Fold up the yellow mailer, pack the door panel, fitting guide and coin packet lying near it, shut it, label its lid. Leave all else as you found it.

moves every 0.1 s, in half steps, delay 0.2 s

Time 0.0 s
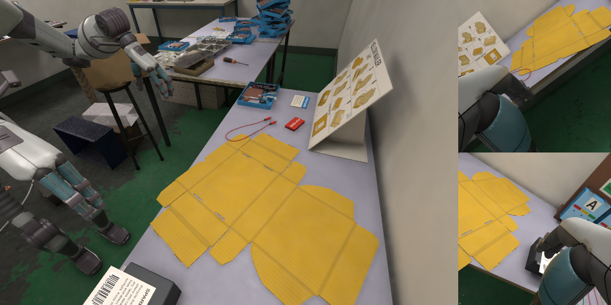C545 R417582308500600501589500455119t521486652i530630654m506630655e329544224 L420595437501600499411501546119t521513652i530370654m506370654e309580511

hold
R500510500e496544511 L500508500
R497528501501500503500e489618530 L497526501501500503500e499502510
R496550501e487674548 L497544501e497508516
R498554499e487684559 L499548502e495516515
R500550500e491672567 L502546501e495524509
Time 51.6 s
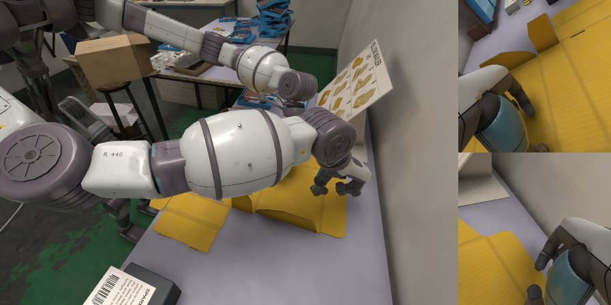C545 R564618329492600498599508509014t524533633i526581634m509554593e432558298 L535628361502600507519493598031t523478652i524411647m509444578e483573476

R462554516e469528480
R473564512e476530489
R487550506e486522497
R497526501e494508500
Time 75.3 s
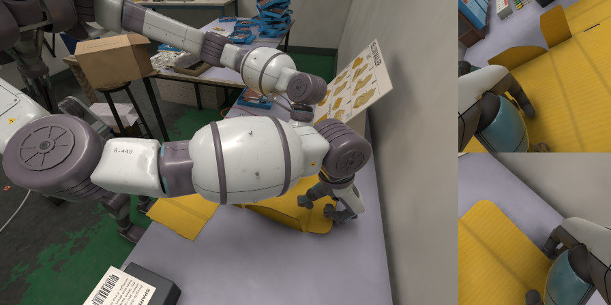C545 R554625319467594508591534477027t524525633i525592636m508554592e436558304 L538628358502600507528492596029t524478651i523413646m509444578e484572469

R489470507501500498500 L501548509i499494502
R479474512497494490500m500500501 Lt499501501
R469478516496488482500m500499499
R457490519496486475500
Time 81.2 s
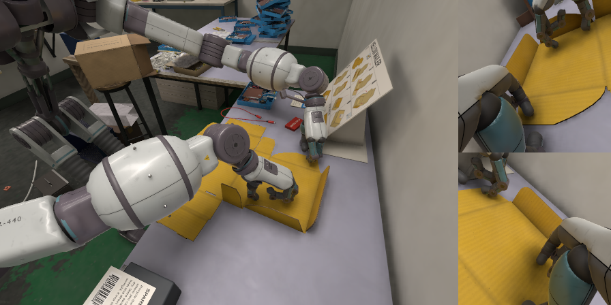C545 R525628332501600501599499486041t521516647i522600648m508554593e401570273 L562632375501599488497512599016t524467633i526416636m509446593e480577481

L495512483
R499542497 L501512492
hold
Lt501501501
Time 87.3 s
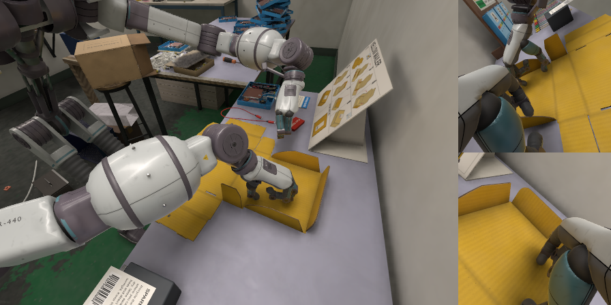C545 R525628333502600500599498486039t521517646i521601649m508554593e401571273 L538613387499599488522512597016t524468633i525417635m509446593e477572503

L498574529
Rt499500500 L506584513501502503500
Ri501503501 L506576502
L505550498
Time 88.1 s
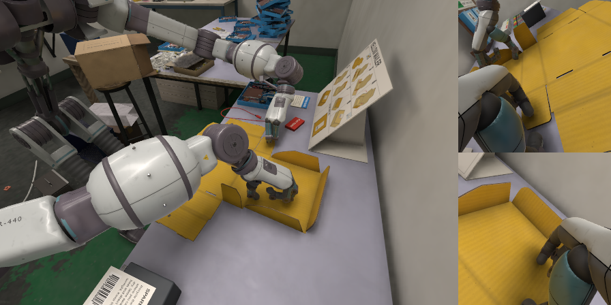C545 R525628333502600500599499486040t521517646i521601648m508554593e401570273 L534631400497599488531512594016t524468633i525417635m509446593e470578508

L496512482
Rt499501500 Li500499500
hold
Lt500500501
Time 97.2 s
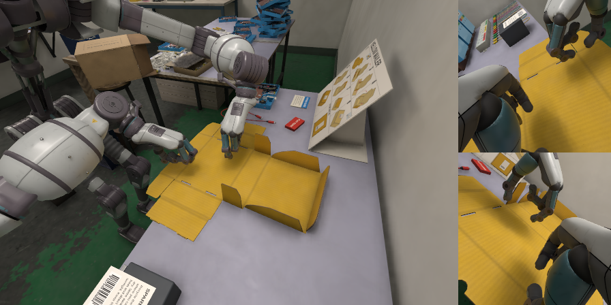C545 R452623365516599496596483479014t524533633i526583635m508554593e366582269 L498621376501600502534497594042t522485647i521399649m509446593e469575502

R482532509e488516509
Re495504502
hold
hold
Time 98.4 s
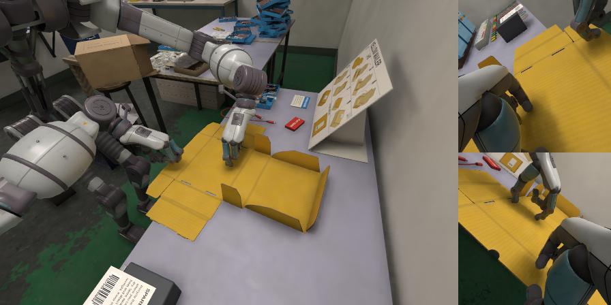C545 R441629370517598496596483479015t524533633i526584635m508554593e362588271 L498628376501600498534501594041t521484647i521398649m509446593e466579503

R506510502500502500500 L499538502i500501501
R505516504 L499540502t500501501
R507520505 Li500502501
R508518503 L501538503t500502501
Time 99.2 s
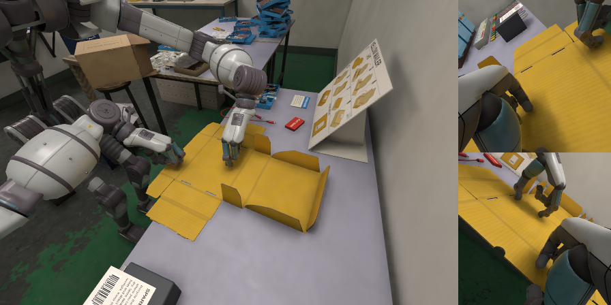C545 R443633371517599496596483478015t524533633i526584635m508554593e362590273 L498628376501600499534501594041t522484647i521399649m509446593e466579502

hold
Li500502501
hold
R510498495500500500500e506492496
R513494494t500501499e508490494
R515486493e510488495
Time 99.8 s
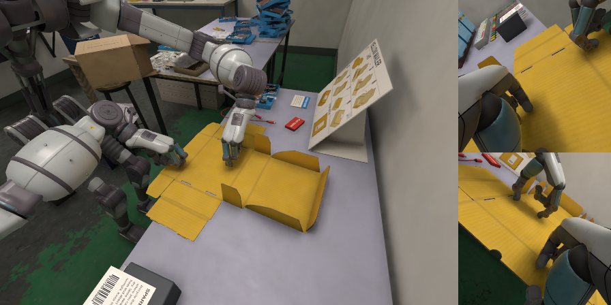C545 R444633370517599496596483478016t524532634i526584635m508554593e362590272 L498628376501600499534501594041t522485648i521399649m509446593e466579502

R515476493t499503498 Lt500502501
R520464490
R528456487t499504497 Li501502501
R541452481t500505496 L499538504
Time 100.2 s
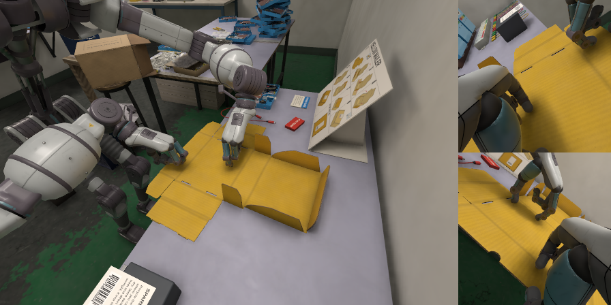C545 R445630370517598496596483478018t524530635i526584635m508554593e363588271 L498628376501600499534501594041t522484648i521399649m509446593e466579502

R552456474t500506496e526468488
R560468468t500507496e524466487
R568484465e519472490
R566502464e511482493 Li501501500
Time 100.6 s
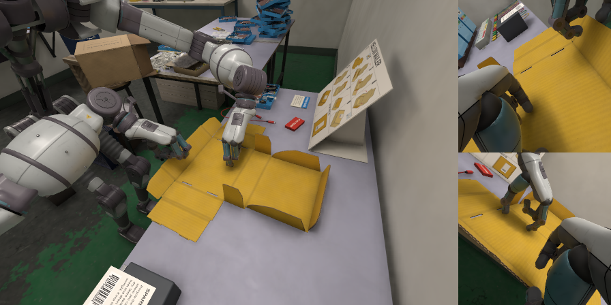C545 R452619366517598497596483478017t524531633i526584635m508554593e368581269 L498628376501600498533501594041t522484648i521400649m509446593e466579503

R563518465t500505499e506488496 Lt500502500
R556534469t500504500
R547544474t500502501
R529536485
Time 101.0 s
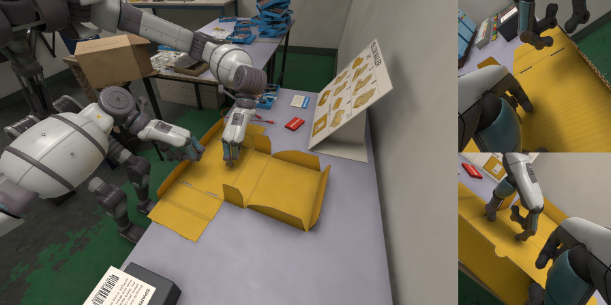C545 R463619361517599496596483478014t524535631i526584635m508554593e370579268 L498628376501600499533501594041t522484648i521399649m509446593e466579503

Rt500499502
Rt501499503
Rt501498504 Lt500501501
R506508496500498500500t501496504i500501500 L499540504
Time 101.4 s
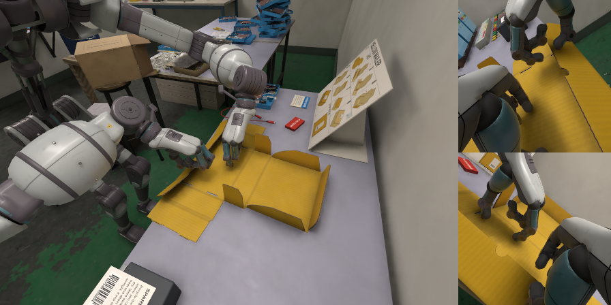C545 R468623358517598496596483478012t524536630i526584635m508554593e370580268 L498628376501600498533501594042t521484647i521399649m509446593e466579503

R506482496500486500500t501492505i499505500 Li501502501
R503454497500472500500t501488505i499508500e486450467
R501438498500464500500t500485505i499508501
R497442497500462500500t499496501i500499500
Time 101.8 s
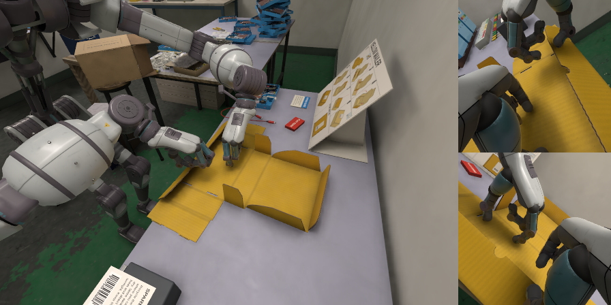C545 R468618358518598498598482488023t525528635i525588635m508554593e369575265 L498628376501600498533501594041t522484647i521399649m509446593e466579503

R485456499502462501500t499497498i500500499 Lt500501500
R475466498503462497500t499499500i499503502
R466478499501462496500t496496507i498508509
R460488499501462496500t496494512i497509513 Lt500500501
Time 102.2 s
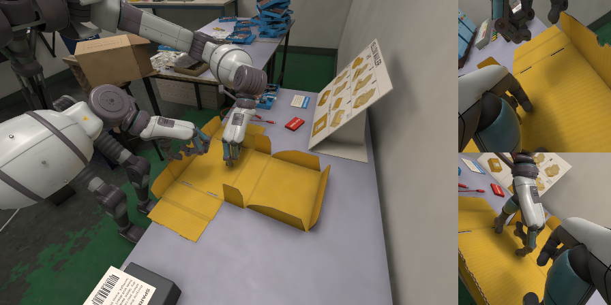C545 R466609358518598501598482511030t524521636i525590635m508554593e365566260 L498628376501600498533501594041t522484647i521399649m509446593e466579503

R458496500503462497500t498494513i498509514e438452472 Li501503501
R458498498503462497500t503491510 L497538503
R460496499503462497500t503491505i500510505
R458498500503462497500t502492502i500509502
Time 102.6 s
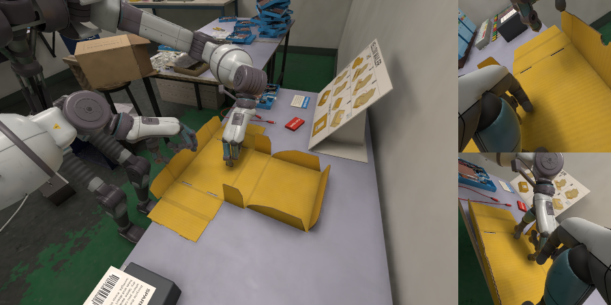C545 R456605358521597507589477539047t522512651i521604653m508554593e350555252 L498628376501600498533501594041t522484647i521399649m509446593e466579503

R460496500503462497500t499494500
R460496500503462497500t499496500
R460496499503460497500t498498500 Lt500500499
R460498499501460496500
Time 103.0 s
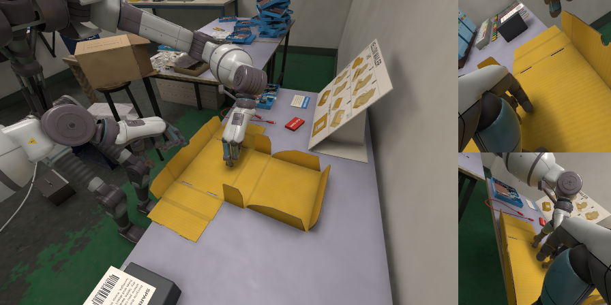C545 R447604358522597514575474561060t523503653i521613655m508554593e341547249 L498628376501600498533501594041t522484647i521399649m509446593e466579503

R465500498501462496500
R466502499503464497500 Lt500499500i502503500
R473508497505468493500 Lt500498500
R478514496505474485500 L497538501i502504500
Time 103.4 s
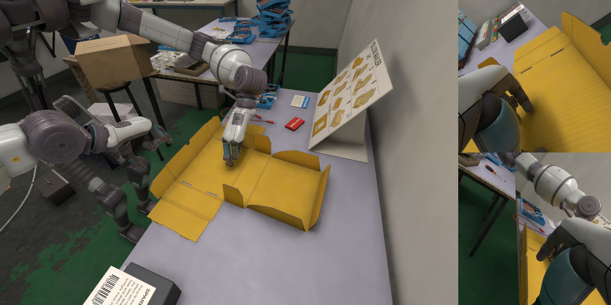C545 R440603358522596519558471576061t521502653i521613655m508554593e336541248 L498628376501600497533502594042t521484646i521399649m509446593e466579503

R480524495507480475500
R486530491508486471500 Lt500498500
R493532491508492471500 Lt500497500i501505501
R499530491507494475500
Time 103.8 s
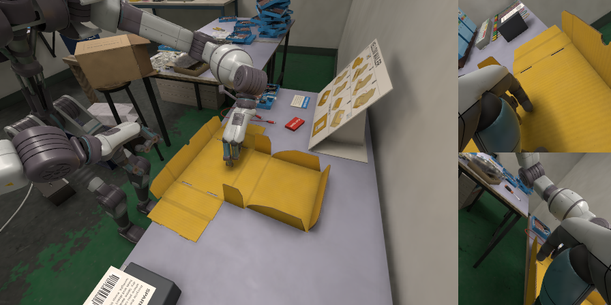C545 R435607357534590528538460583061t521502653i521613655m508554593e327540247 L498628376501600498533501594041t522484646i522398648m509446593e466579503

R501528492504494476500e469528508
R501526492505494479500e471532509 Li501506501
R501524492505494480500
R503524492505496480500 Lt499497500
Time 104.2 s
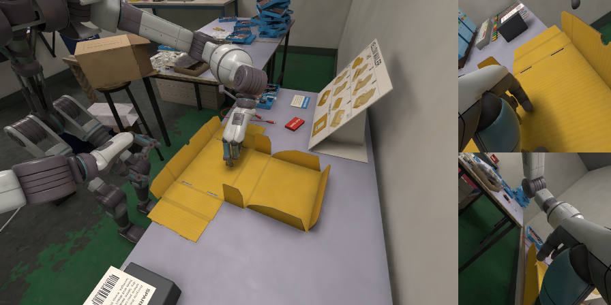C545 R435611356546583532528452583061t521502653i521613655m508554593e322544248 L498628376501600498533502594041t522483647i522398649m509446593e466579503

R502522494505496480500
R500526494505496480500 Li501506500
R503526492505494479500 Li501507500
R503524492505494479500
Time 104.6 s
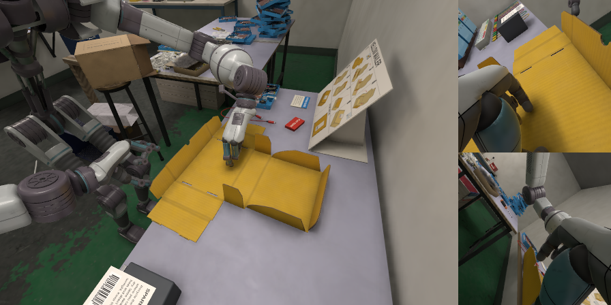C545 R435615355556574537519446582061t521502653i521613655m508554593e315553251 L498628376501600498533502594041t522483647i521398649m509446593e466579503

R505516493503498486500 Lt500498499
Li502507500
R504504499
hold
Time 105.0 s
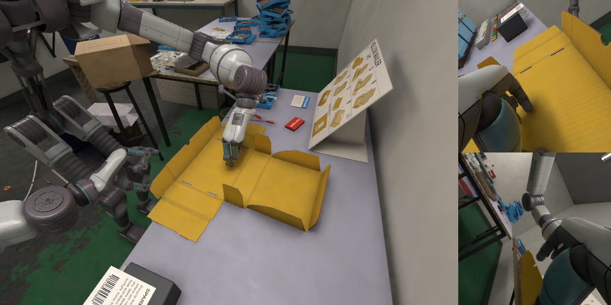C545 R435618354563566540510442581061t521502653i521613655m508554593e310561254 L498628376501600498533501594041t522483647i521399649m509446593e466579503

R508502496
R532500482501500504500
R558496468503498510500e533522503
R576494465507498515500e544536507 Lt500499500
R579492469510500520500e555538507
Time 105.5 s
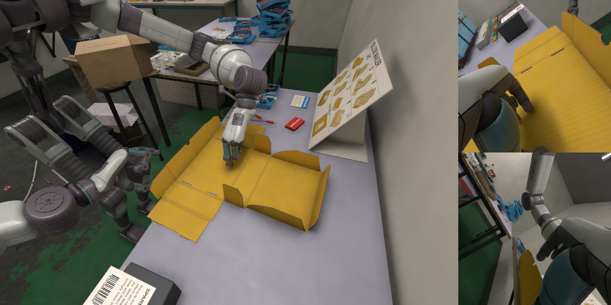C545 R437618352563567540510442581061t521502653i521613655m508554593e311562254 L498628376501600498533502594039t521482646i522399649m509446593e466579503

R583492481510502525500e569530503
R585494494512502526500e580522503 Lt499500500
R583496510511500523500
R578500526510500520500
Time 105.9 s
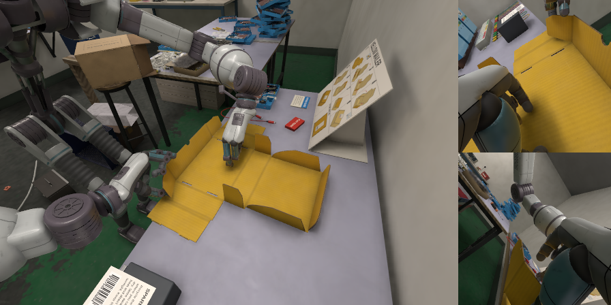C545 R452616347553572545518438577061t522503653i521613655m508554593e322569256 L498628376501600498533502594039t521482646i522399649m509446593e466579503

R568504541510502520500i500497500
R558508552510502520500e579514511 Li501506501
R539510563510500519500i500497500e566510511
R522510565507500515500i500497500
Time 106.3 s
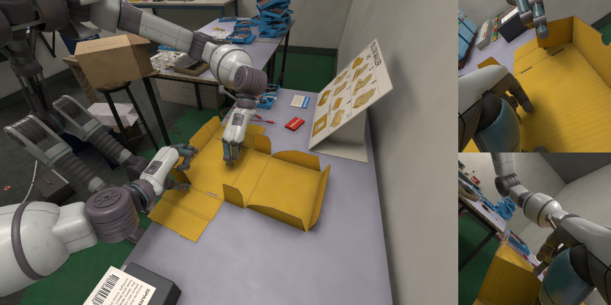C545 R466615353541576551528436572061t522502653i521612655m508554593e340573258 L498628375501600498533502594039t521483646i522400649m509446593e466579503

R511508542i500497500 Li501505501
R505504515i500497500 Lt499499500
Rt500503500i500499500m500500499
Rt501515501i501488500m500500497
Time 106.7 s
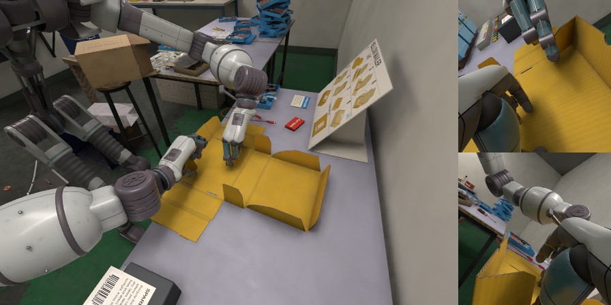C545 R471617365533577555535436569059t521502653i521608655m508554593e352575260 L498628375500600497533503594039t521483646i521400649m509446593e466579503

Rt502529499i503474498m500499496
Rt502536496i504467495m500500496
R506504500t500494499i499512500m500500503
Rt499479500m500500503 Lt500499500
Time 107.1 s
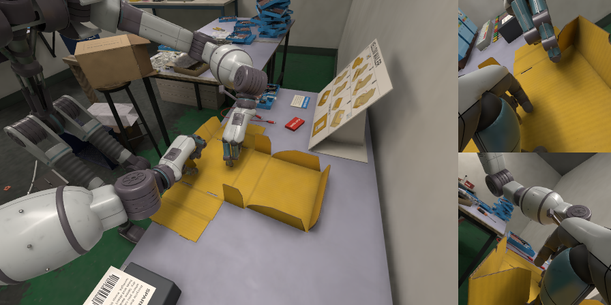C545 R471617365533577555534436569038t522516654i523594655m508554590e351575260 L498628375500600497533503594039t521483646i521400649m509446593e466579503

R507504498t499473500
Rt500486499m500501501 Li502504500
Rt500493500 Lt500498500
Rt500498500
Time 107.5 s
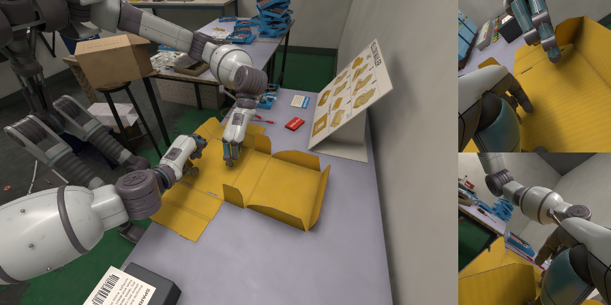C545 R471617365533577555534436569050t521509653i522604655m508554592e352575261 L498628376500600497533503594039t521482646i521400649m509446593e466579503

R504500499i499499500 Li501505500
R507470492t501502500i500496495
R511430481t501503501i501493490e501458479
R510408472i502492485e500444475
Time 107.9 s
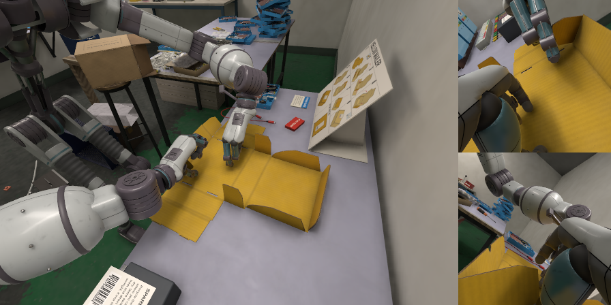C545 R471616365533577555534436569057t521502652i521605655m508555593e352574260 L498628376501600498533502594039t521482646i522399648m509446593e466579503

R507414469i502492486e496446475 Lt499499501
R501446456491502507500t500501500i502491491e494438475 Li501506501
R495480441479502516500i502491497e495424473 Lt499500500
R489506428474504520500t500508500i501497498m500500499e492422476
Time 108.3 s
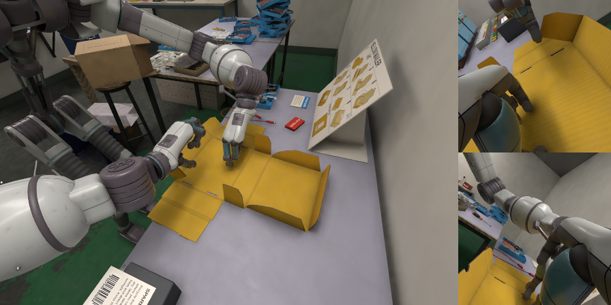C545 R472600361533577555534436569049t522505653i524594639m508555593e352565256 L498628376501600498533502594039t521482646i521399648m509446593e466579503

R484522424471504522500t500507500i500499500m500499500e490430480 Lt499499500
R483532422469504523500t500508495i500497500e491440484
R484532420469504523500t501509488e494448487
R484532420469504523500t502511482e495456490
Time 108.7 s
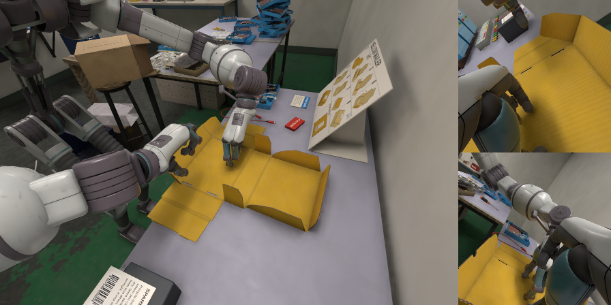C545 R468600345523590537544456578038t521512653i525587635m508554593e349548250 L498628376501600497533502594039t521482646i521399649m509446593e466579503

R481538421469504523500t502510485m500501500e498466493
R480544425474502518500t501509492e493478495
R478556431483502513500t500505500i500498499e488490498
R476570436491500507500t501506501i502490496m500500497
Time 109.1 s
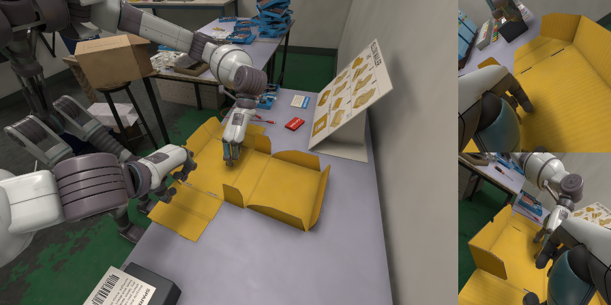C545 R464606330512598519550478583024t524524636i526584635m508554593e348541249 L498628376501600497533502594039t521482646i521399649m509446593e466579503

R476578443t500496499i500501500m500499500
R482584460t500498498m500500501 Li502505501
R491582478t500502498
R500564494i500497499m500500499
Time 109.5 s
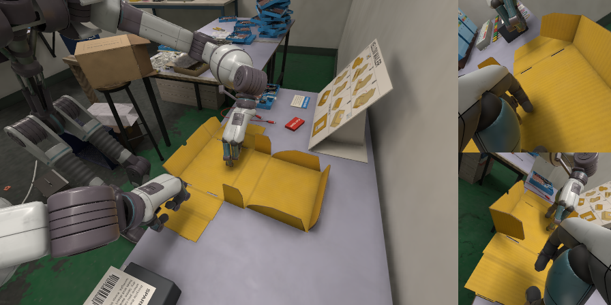C545 R458621315507599511552487585018t524528634i526580634m508554592e343544248 L498628376501600497533502594039t521482646i521399649m509446593e466579503

R504538499t501511497i502489496m500500496
R506520502t500501501i500501501m500500501
R505518504t500499501m500500502
R506514506e510500501
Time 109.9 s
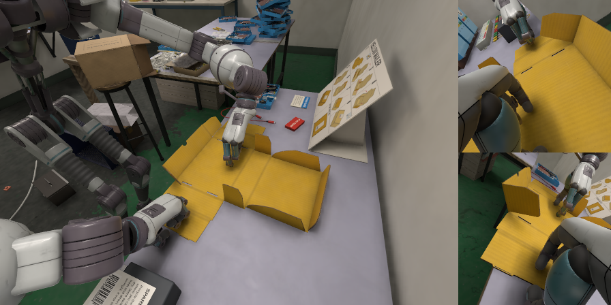C545 R458632313507599511552488585012t524533632i526578633m509554591e343547249 L498628376501600497533502594039t521482646i522400649m509446593e466579503

R509516512e513498500 Li501504500
R510516514t500497503i499504502e512504502
R511516517i499504502
Rt500498503i499505502
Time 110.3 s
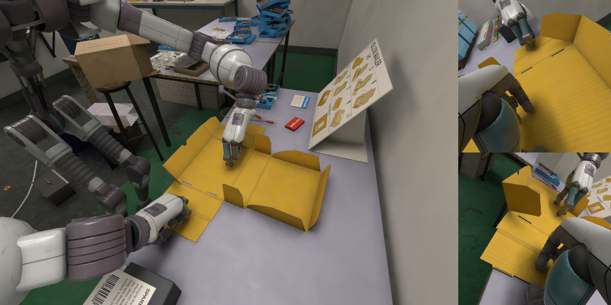C545 R458632314507599510552488585014t524533632i526581634m508554593e345547249 L498628376501600497533502594039t521482646i522400649m509446593e466579503

R507518509
hold
R506520508502500501500
Rt500501500i500499500
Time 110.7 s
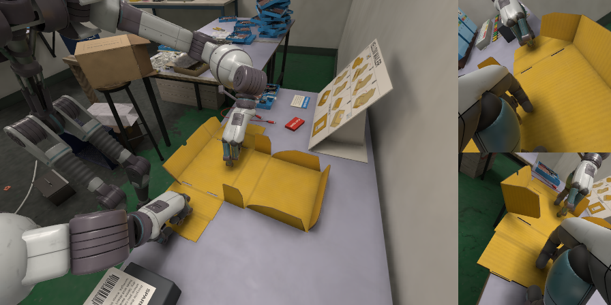C545 R459632315506599509552489585018t524531633i525585635m508554593e346547249 L498628376501600498533502594039t521482646i521400649m509446593e466579503

Rt500504499i500496499m500500498
Rt500506498i501494498m500499496 Li502504501
R506512506t501508498i501494498
R507504509m500500496
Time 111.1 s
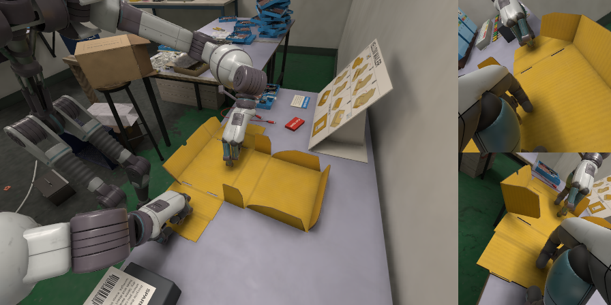C545 R459632316506599509552489585018t524531633i526583635m509554592e346547250 L498628376501600498533502594039t521482646i521399649m509446593e466579503

R509494510t500502501i499504502m500501503
R509486512t500502500i499505502
R510478514 Lt498500500i501504501
R511484512t500504497
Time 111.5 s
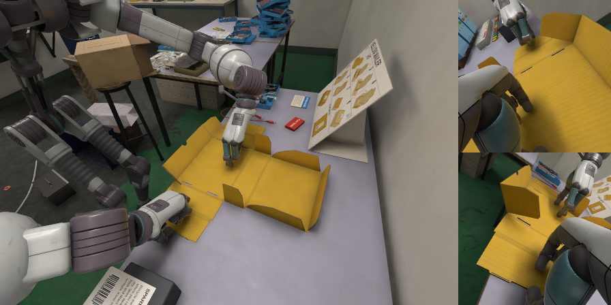C545 R459631316506599509552489585016t524530635i526580634m509554589e346547249 L498628376501600498533502594039t521482646i522400649m509446593e466579503

Rt500506496m500500501
Li501503501
R504504499500500500500t500508495
Rt500509495
